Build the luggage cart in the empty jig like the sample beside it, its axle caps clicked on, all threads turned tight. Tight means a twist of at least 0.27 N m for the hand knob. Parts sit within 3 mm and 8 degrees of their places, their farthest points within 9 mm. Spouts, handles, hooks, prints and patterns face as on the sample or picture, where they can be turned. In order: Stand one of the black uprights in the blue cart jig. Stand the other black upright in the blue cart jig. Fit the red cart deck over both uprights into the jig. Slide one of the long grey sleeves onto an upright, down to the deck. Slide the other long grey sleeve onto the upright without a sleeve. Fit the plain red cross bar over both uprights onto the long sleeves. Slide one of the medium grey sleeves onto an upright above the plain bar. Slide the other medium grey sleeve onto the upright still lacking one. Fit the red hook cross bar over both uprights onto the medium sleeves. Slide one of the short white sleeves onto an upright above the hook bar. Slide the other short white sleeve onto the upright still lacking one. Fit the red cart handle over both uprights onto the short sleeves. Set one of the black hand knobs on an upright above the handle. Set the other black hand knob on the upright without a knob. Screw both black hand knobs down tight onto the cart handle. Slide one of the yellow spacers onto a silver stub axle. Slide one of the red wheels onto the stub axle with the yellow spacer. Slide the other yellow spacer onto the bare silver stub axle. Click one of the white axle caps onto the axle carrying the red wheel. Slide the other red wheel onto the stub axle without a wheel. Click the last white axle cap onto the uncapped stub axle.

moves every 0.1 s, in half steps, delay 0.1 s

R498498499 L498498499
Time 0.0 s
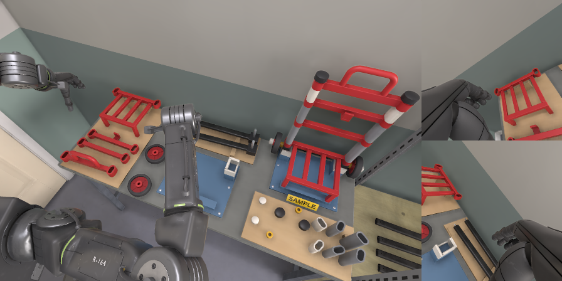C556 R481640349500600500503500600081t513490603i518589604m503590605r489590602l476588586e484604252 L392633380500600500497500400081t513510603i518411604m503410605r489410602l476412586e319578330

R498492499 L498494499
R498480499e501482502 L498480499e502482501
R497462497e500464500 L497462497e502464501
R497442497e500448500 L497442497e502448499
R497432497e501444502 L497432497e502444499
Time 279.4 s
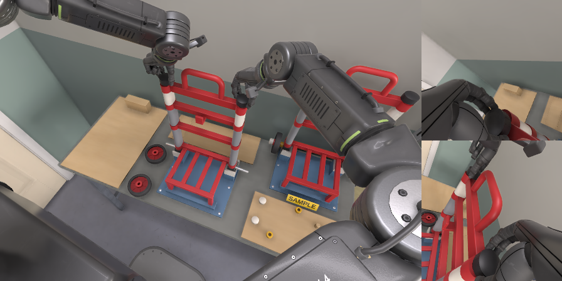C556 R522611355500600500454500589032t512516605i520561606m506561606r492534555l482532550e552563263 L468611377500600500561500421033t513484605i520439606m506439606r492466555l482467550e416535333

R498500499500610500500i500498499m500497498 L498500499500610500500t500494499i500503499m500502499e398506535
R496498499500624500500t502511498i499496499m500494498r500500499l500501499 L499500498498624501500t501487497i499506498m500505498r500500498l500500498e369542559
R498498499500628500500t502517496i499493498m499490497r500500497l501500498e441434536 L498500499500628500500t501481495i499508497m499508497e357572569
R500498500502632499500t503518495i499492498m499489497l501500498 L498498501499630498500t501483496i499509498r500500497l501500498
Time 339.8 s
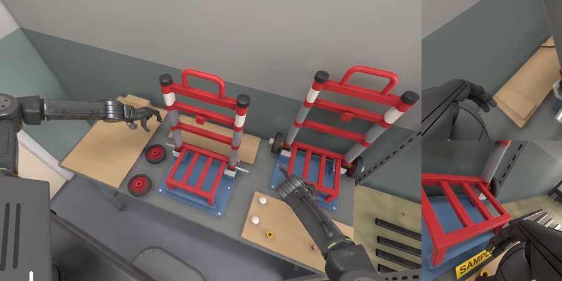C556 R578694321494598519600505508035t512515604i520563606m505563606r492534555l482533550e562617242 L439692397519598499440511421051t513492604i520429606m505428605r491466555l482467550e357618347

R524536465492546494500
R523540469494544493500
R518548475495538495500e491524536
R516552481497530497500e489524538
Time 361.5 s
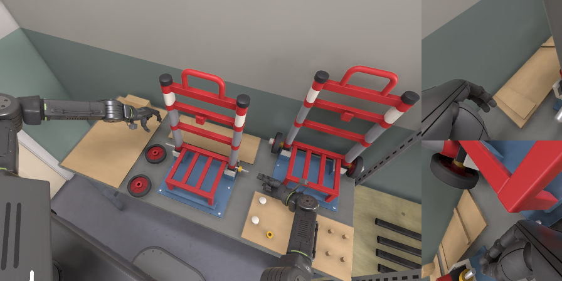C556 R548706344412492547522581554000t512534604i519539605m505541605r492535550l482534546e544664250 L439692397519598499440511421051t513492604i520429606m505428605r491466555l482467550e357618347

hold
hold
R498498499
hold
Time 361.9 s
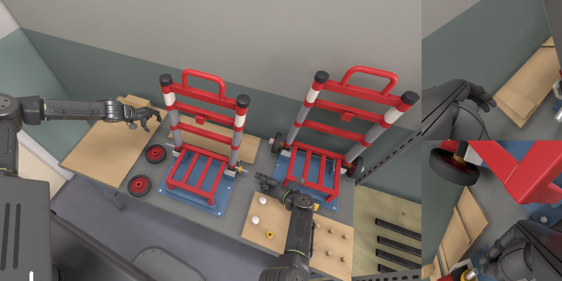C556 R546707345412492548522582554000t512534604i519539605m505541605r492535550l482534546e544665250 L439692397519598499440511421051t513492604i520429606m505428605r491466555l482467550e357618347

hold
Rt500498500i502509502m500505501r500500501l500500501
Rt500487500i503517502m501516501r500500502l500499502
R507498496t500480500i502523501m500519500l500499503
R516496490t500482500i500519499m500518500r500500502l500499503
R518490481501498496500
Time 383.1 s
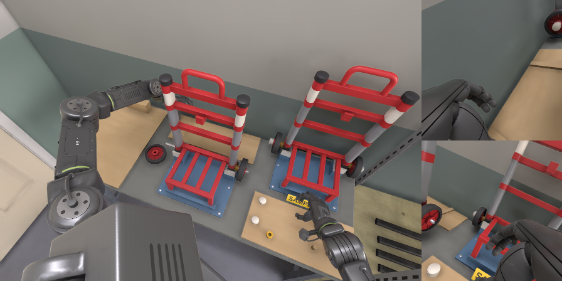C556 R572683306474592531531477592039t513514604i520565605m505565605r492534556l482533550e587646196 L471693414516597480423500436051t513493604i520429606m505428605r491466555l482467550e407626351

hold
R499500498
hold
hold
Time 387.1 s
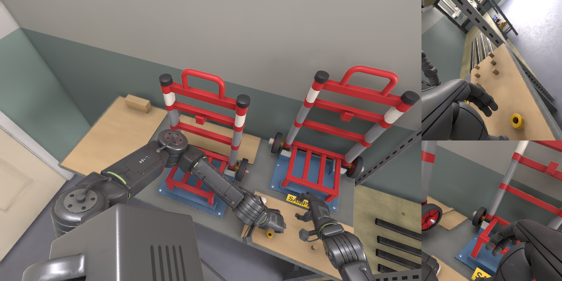C556 R572683306474592531531477592039t513514604i520565605m505565605r492534556l482533550e587646196 L552707293501600508401500513036t513485604i520436605m505437605r491466556l482467551e470652340

L512520484504502499500
hold
hold
hold
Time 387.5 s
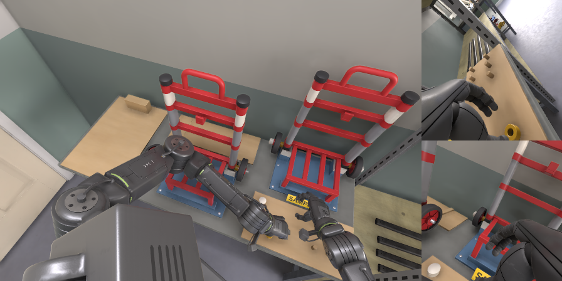C556 R572683306474592531531477592039t513514604i520565605m505565605r492534556l482533550e587646196 L554709291501600510401500514036t513485604i520436605m505437605r491466556l482467551e472653337

hold
hold
hold
L496500501
hold
hold
L496498501
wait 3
L498508501
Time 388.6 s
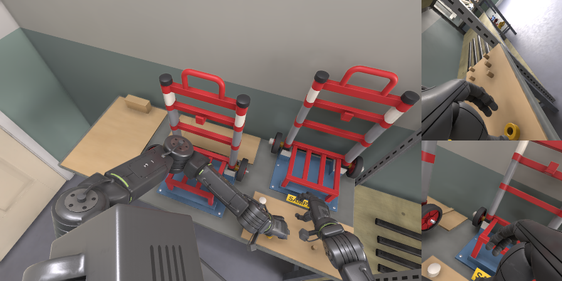C556 R572683306474592531531477592039t513514604i520565605m505565605r492534556l482533550e587646196 L554709291501600510401500514036t513485604i520436605m505437605r491466556l482467551e472653338

L497516503
L497528503
L497534505
L497538505
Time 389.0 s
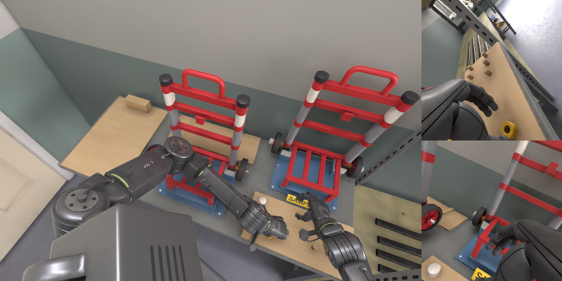C556 R572683306474592531531477592039t513514604i520565605m505565605r492534556l482533550e587646196 L554713292501600510401500514036t513485604i520436605m505437605r491466556l482467551e471655337

L497536503
L497532503
L499522502
hold
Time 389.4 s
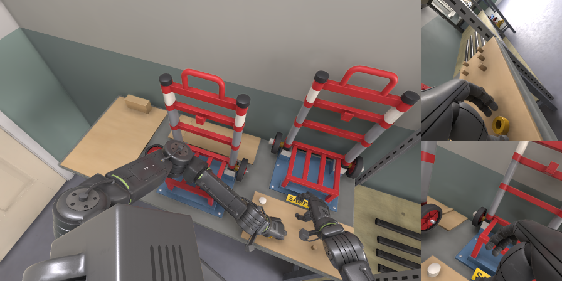C556 R572683306474592531531477592039t513514604i520565605m505565605r492534556l482533550e587646196 L554718292501600510401500514036t513485604i520436605m505437605r491466556l482467551e471657336

L498506501
hold
hold
hold
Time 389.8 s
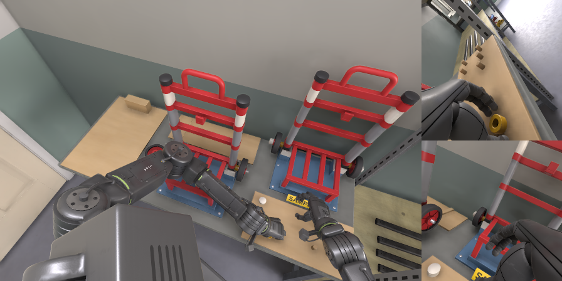C556 R572683306474592531531477592039t513514604i520565605m505565605r492534556l482533550e587646196 L554719292501600510401500514036t513485604i520436605m505437605r491466556l482467551e471658335

Lt500497500i500502500m500503500
L498500499t500495500i500504500m500505500
Li500504500m500505500
L498502501t500496500i500504500m500505500
L498500501t500497500i500504500m500505500
Lt500497500i500504500m500505500
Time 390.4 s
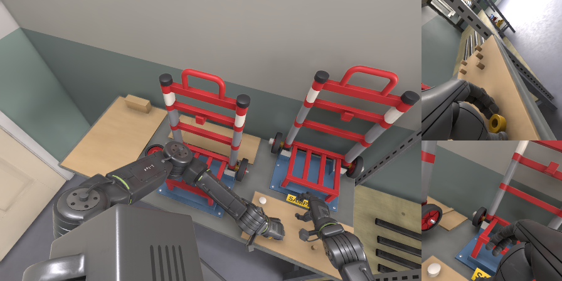C556 R572683306474592531531477592039t513514604i520565605m505565605r492534556l482533550e587646196 L554720292501600510401500514025t513480604i520441605m505443605r491466556l482467551e471658335

Lt500497500i500504500m500505500
Lt500497500i500504500m500505500
Lt500501500i500504500m500501499
Li500504500m500500499
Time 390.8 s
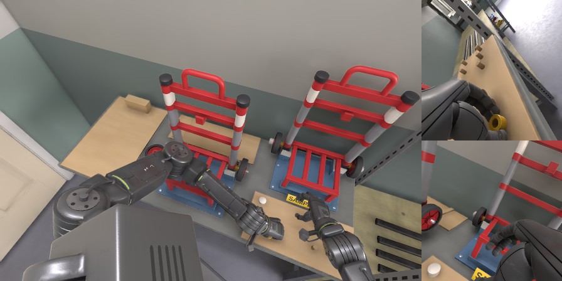C556 R572683306474592531531477592039t513514604i520565605m505565605r492534556l482533550e587646196 L554720292502600510401500514019t513478604i520445605m505447606r491466556l482467551e471658335

Rt500499500i499501500 L498492499i500505500
L498480499i500505500
L496464501498498499500t500496500i500501500m500501500l500500499
L494450502497498497500t501490498i499502499m500503499r500500498l500500498e496476518
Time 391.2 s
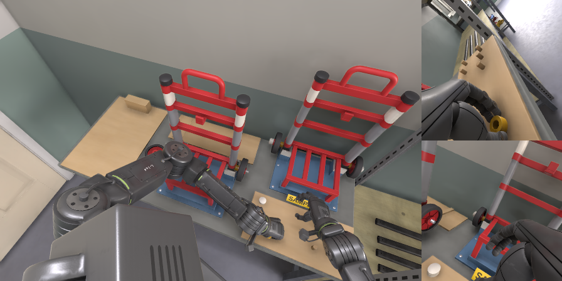C556 R572683306474592531531477592040t512513604i520566605m505565605r492534556l482533550e587646196 L554718292502600510401500514019t513480604i520449606m505447605r491466556l482467551e471657336

L486444504492494492500t501485496i499504498m500506498l501500498
L477444506486490487500i499506497r500500497l501500498
L464446512478484481500t501489497i499508497l501500498
L455448516473480476500t501488498m499506498r500500498l501500498
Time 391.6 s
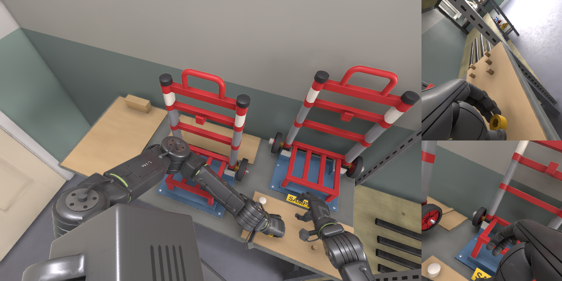C556 R572683306474592531531477592040t512513604i520566605m505565605r492534556l482533550e587646196 L552710293506600505401505510016t513476604i520447605m506448605r491466553l482467548e465656340

L445450525468478471500t501487497i499508498m499507498r500500498l500500498
L436456531466476472500r500500498l500500498
R495502503498500499500 L426460540464474472500m500505498r500500498l500500498
R488508509495502497500 L419464546462474475500e359512512
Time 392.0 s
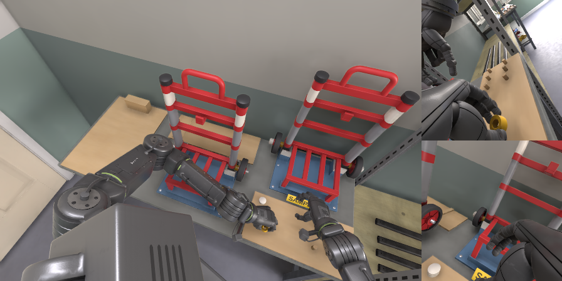C556 R572683306474592531531477592040t512513604i519566605m505565605r492534556l482533550e587646196 L544702296521597489402521496016t513477605i520448605m505449605r492466551l482467546e447660344

R476518521491506496500 L414468552462472475500r500499498l500499498e352506504
R463530532486510493500 L411470554462472475500e352498496
R448546547479512491500 L410472557463472477500
R435562559472514489500 L408474557463472477500r500499498l500499499
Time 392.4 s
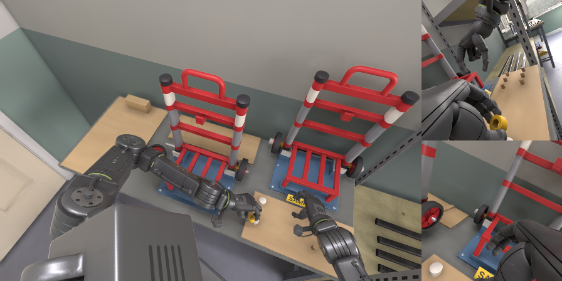C556 R568687309477594527533482593040t512513604i519566605m505565605r492534556l482533550e586652204 L531696304537589474408531476016t513477605i520448605m505449605r492466549l482466544e423660344

R430570564470514487500 L406474558461472477500
R430574564470514487500 L406476560461472477500
R442570555475514490500 L404476560461472477500
R455568541481510492500 L404478560461472477500
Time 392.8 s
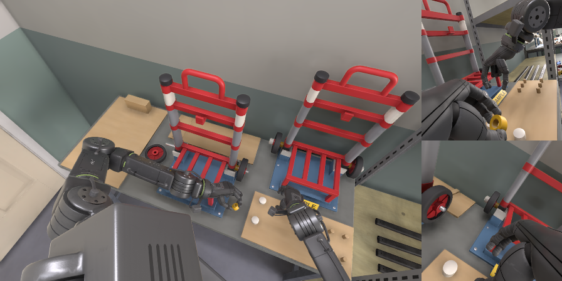C556 R558698319485598512539495592040t512513604i519566605m505565605r492534556l482533550e580663222 L517691313552577464418534455016t513477605i520448605m505449605r492465547l482465543e401656338

R469558525488508495500 L404478560461472477500
R483546513 L404480560461472477500
R491530504497502497500 L402482561461474479500
L399486564461474479500
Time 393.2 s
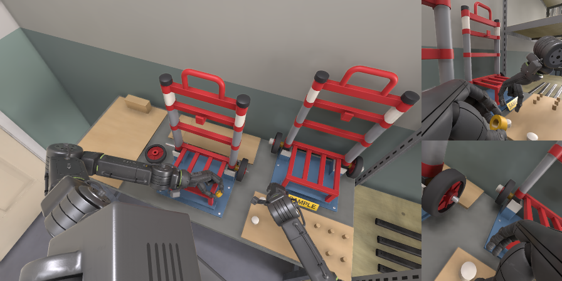C556 R553708323488599506543500590040t512513604i519566605m505565605r492534556l482533550e575668228 L503687323567561458430532436016t513477605i520448605m505449605r492465547l482465543e383651326

L396488569461472479500
L391490574461472479500
L387494581461472479500
L384500586461472479500e457478433
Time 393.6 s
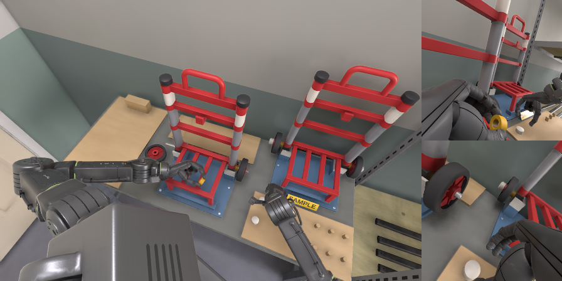C556 R553709323488599505543500590040t512513604i519566605m505565605r492534556l482533550e575668229 L489685332578546457442525422016t513477605i520448605m505449605r492465547l482465543e374649315

L384506593461474479500e470482448
L383514597462476481500
L386522600464480483500
R499500498 L388532602469484485500
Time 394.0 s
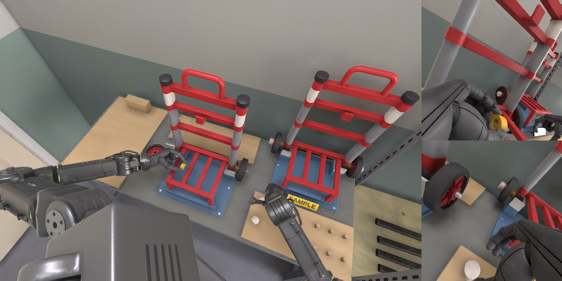C556 R553709323489599506543500590040t512513604i519566605m505565605r492534556l482533550e575668229 L471684347587528460456513411016t513477605i520448605m505449605r492465547l482465543e368645307

L395542604474490488500
L402550607479494491500
L408560607484498494500
L415564607486500495500t502486496i498508497r500499500e554552554
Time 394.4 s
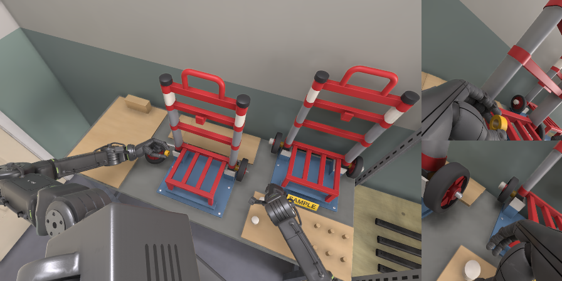C556 R553709323489599506543500590040t512513604i519566605m505565605r492534556l482533550e575668229 L453691366592514462462500408016t513477605i520448605m505449605r492465547l482465543e370644313

L428566602489502497500
L445564591489502497500
L477556568489502499500
L511544541492502500500
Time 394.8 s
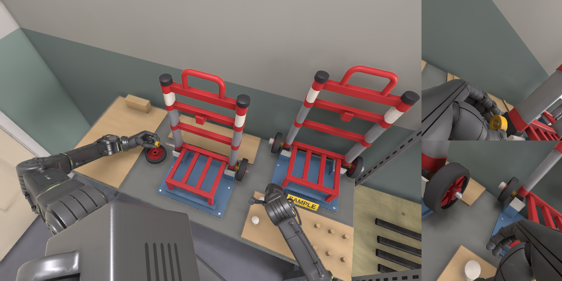C556 R553709324489599505543500590040t512513604i519566605m505565605r492534556l482533550e575668229 L441701382591509460461496408016t513477605i520448605m505449605r492464547l482465543e382656321

L535528514494502500500
L541514498
L531504492t502491498i499506499m500503499
hold
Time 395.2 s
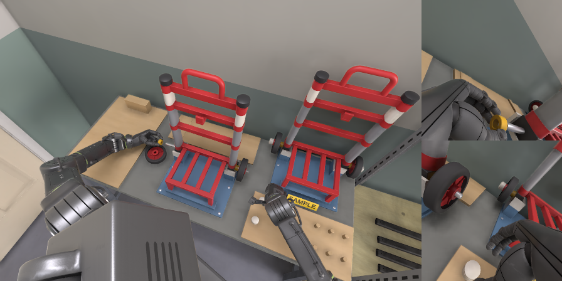C556 R553709323489599505543500590040t512513604i519566605m505565605r492534556l482533550e575668228 L445706385591507459459493409016t513477605i520448605m505449605r492464547l482465543e387660323

L507500494i499506498
hold
hold
hold
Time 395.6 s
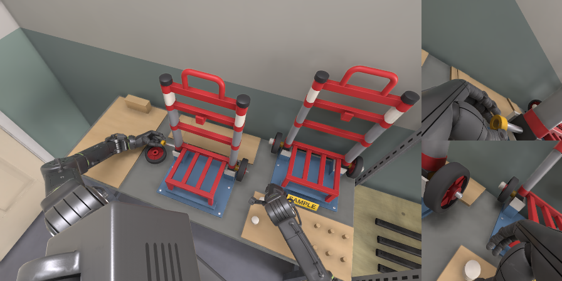C556 R553709323489599505543500590040t512513604i519566605m505565605r492534556l482533550e575668228 L447706385591507459460492409016t514477605i520448605m505449605r492464547l482465543e387660323

Lt500490497
hold
L501496498
L503496497
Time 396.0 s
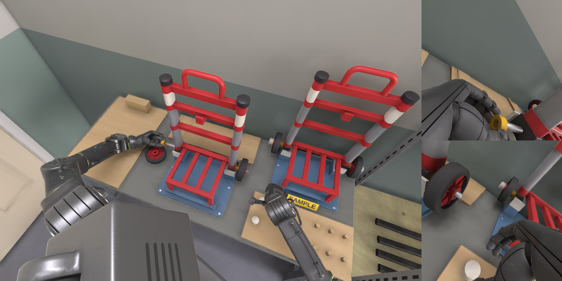C556 R553709323489599505543500590040t512513604i519566605m505565605r492534556l482533550e575668228 L447706384591507459460492409016t513477604i520448605m505449605r492464547l482465543e386660323

hold
hold
hold
R499506498 L499498498503502505500
R498516501 L500496500504504509500
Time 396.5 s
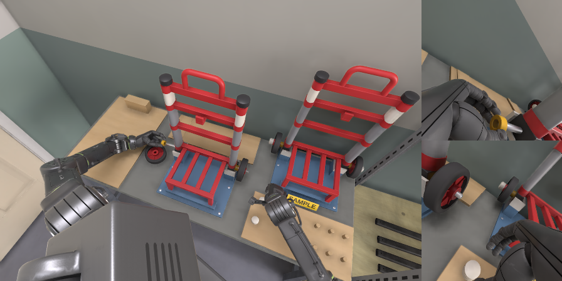C556 R553709323489599505543500590040t512513604i519566605m505565605r492534556l482533550e575668228 L448706384591507459460492409016t513477604i520448605m505449605r492464547l482465543e386660323

R496528501501500502500 L502496499504504509500
R496534501 L508496498
R496536499 L511498495
R496536499 L514498492
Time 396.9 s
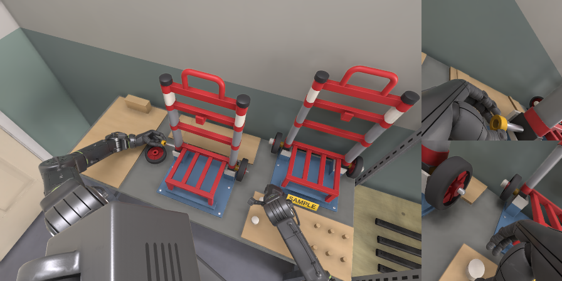C556 R552713324488599505543500590040t512513604i519566605m505565605r492534556l482533550e574669229 L448706385590511458458493409016t513477604i520448605m505449605r492464547l482465543e386658323

R496530499 L518498489
R496522501 L520496489
L524496488
R499506498 L526496487
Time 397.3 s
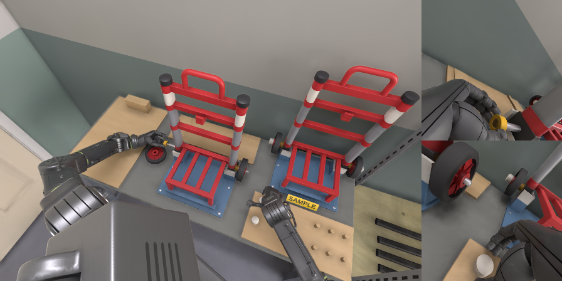C556 R552718324488599505543500590040t512513604i519566605m505565605r492534556l482533550e572671229 L451706384590512458458492409016t513477604i520448605m505449605r492464547l482465543e385658323

L531498486
L537498482
R501498498 L535498483
L527498487
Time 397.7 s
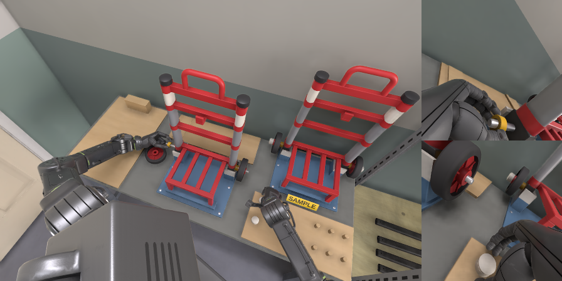C556 R551719324488599506543500590040t512513604i519566605m505565605r492534556l482533550e572671229 L455706382590512458458493409016t513477604i520448605m505449605r492464547l482465543e385659323

L516498492
hold
hold
hold
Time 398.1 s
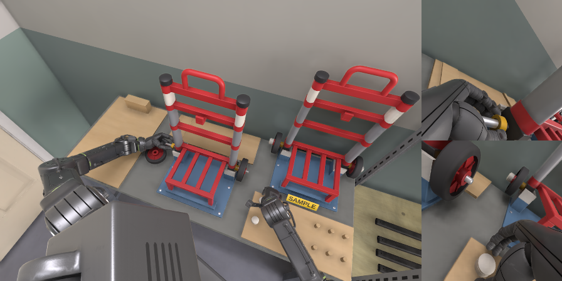C556 R552719324488599506543500590040t512513604i519566605m505565605r492534556l482533550e572671229 L459706381590512458458493409016t513477604i520448605m505449605r492464547l482465543e385659322

R499500498t500503500i500498500m500497500 L499498498t501493499i499505499
R499502498t500505500i500495500m500495500 L498498499t500498500i500502500m500501500
R499504498 Lt500501500i500499500m500499500
Rt500504500i500496500m500495500 Lm500498500
Rt500504500i500496500m500495500 Lt500502500i500498500m500498500
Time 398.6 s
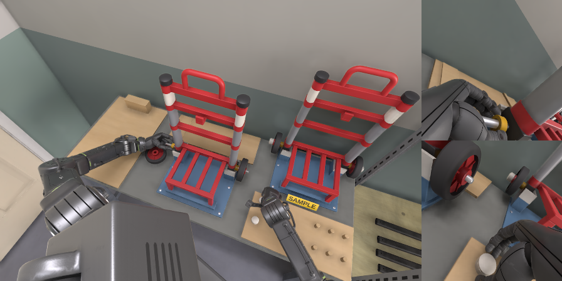C556 R552719324488599506543500590031t513517604i519561605m505560605r492534556l482533550e571672229 L458706381590512458458493409019t512479605i520446606m505447605r492464547l482465543e385659322

Rt500504500i500496500m500495500 Lt500502500i500497500m500497500
Rt500504500i500496500m500495500 Lt500505500i500493500m500493500r500501501l500500501
Rt500499500i500496500m500497500 Lt500506500i500491500m500491500r500501504l501502502
Ri500496500m500501500 Lt500504500r500501503l500502504
